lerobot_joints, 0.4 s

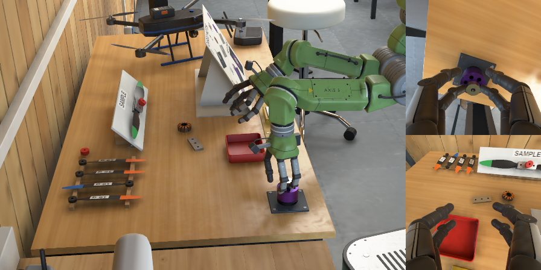R joints 5 -31 50 92 22 -69 105, 577 -232 123, 79 -3 -62, -3 -100 0, 71, tips 18 -43 147, 18 43 147, -18 43 147, -18 -43 147. L joints -10 3 74 18 39 -117 143, 561 116 68, 0 0 -100, 6 -100 0, 43, tips 19 30 147, 18 -30 147, -18 -21 145, -18 20 146. Torso joints 633. Base. Camera 1106 1453 994, -22 -85 -48, -96 27 -4
{"right_j1.pos": 5.4, "right_j2.pos": -31.1, "right_j3.pos": 49.6, "right_j4.pos": 91.7, "right_j5.pos": 22.0, "right_j6.pos": -68.5, "right_j7.pos": 105.1, "right_grip.pos": 56, "right_thumb_x.pos": 18.4, "right_thumb_y.pos": -43.1, "right_thumb_z.pos": 146.6, "right_index_x.pos": 18.4, "right_index_y.pos": 43.4, "right_index_z.pos": 146.9, "right_middle_x.pos": -18.4, "right_middle_y.pos": 43.4, "right_middle_z.pos": 146.9, "right_ring_x.pos": -18.4, "right_ring_y.pos": -43.4, "right_ring_z.pos": 146.9, "left_j1.pos": -9.6, "left_j2.pos": 2.9, "left_j3.pos": 74.2, "left_j4.pos": 18.1, "left_j5.pos": 39.5, "left_j6.pos": -117.4, "left_j7.pos": 142.5, "left_grip.pos": 34, "left_thumb_x.pos": 18.7, "left_thumb_y.pos": 29.8, "left_thumb_z.pos": 146.8, "left_index_x.pos": 18.4, "left_index_y.pos": -29.5, "left_index_z.pos": 146.7, "left_middle_x.pos": -18.4, "left_middle_y.pos": -20.5, "left_middle_z.pos": 145.5, "left_ring_x.pos": -18.4, "left_ring_y.pos": 20.5, "left_ring_z.pos": 145.6, "t1.pos": 632.8, "forward.pos": 0.0, "left.pos": 0.0, "turn_left.pos": 0.0}

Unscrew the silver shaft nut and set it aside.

{"right_j1.pos": 5.4, "right_j2.pos": -31.4, "right_j3.pos": 50.2, "right_j4.pos": 91.5, "right_j5.pos": 22.0, "right_j6.pos": -68.6, "right_j7.pos": 105.2, "right_grip.pos": 57, "right_thumb_x.pos": 18.4, "right_thumb_y.pos": -42.9, "right_thumb_z.pos": 146.9, "right_index_x.pos": 18.4, "right_index_y.pos": 43.8, "right_index_z.pos": 146.9, "right_middle_x.pos": -18.4, "right_middle_y.pos": 43.8, "right_middle_z.pos": 146.9, "right_ring_x.pos": -18.4, "right_ring_y.pos": -43.7, "right_ring_z.pos": 146.9, "left_j1.pos": -11.4, "left_j2.pos": 1.5, "left_j3.pos": 70.9, "left_j4.pos": 26.1, "left_j5.pos": 42.0, "left_j6.pos": -121.6, "left_j7.pos": 94.7, "left_grip.pos": 34, "left_thumb_x.pos": 18.7, "left_thumb_y.pos": 29.2, "left_thumb_z.pos": 146.8, "left_index_x.pos": 18.4, "left_index_y.pos": -28.9, "left_index_z.pos": 146.7, "left_middle_x.pos": -18.4, "left_middle_y.pos": -20.6, "left_middle_z.pos": 145.4, "left_ring_x.pos": -18.4, "left_ring_y.pos": 21.9, "left_ring_z.pos": 145.6, "t1.pos": 631.6, "forward.pos": 0.1, "left.pos": -0.2, "turn_left.pos": 0.0}
